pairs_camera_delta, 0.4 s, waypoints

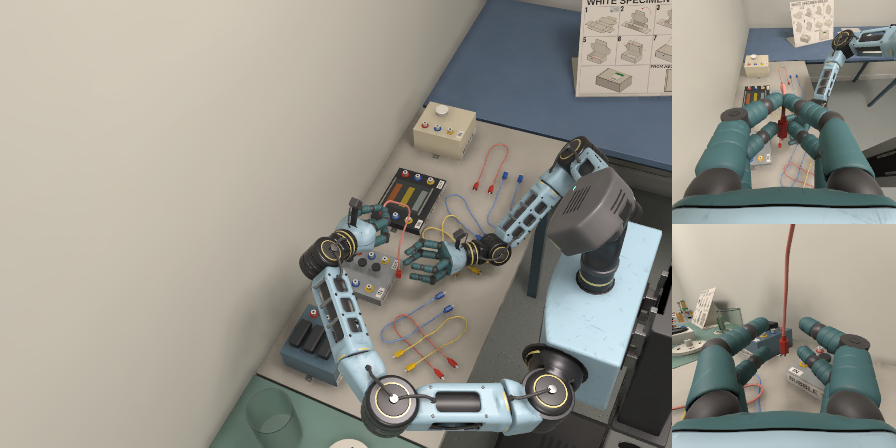R 190 99 1805, -97 16 -21, -26 -69 68, 30, tips 19 -23 131, 19 23 131, -19 23 131, -19 -23 131. L 93 -13 1559, 55 -37 75, 83 34 -43, 0, tips 18 5 131, 19 -8 133, -19 -13 131, -19 10 132. Base. Camera 1615, -13 -62 -77

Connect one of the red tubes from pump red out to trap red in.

R: position x=-3 y=+1 z=+0 grip=+1 thumb thumb_x=+0 thumb_y=+0 thumb_z=+0 index index_x=+0 index_y=+0 index_z=+0 middle middle_x=+0 middle_y=+0 middle_z=+0 ring ring_x=+0 ring_y=+0 ring_z=+0 | L: position x=+0 y=+0 z=+0 thumb thumb_x=+0 thumb_y=-7 thumb_z=-3 index index_x=+0 index_y=+14 index_z=-6 middle middle_x=+0 middle_y=+10 middle_z=-3 ring ring_x=+0 ring_y=-11 ring_z=-5 | base forward=+0 left=+0 turn_left=+0.0
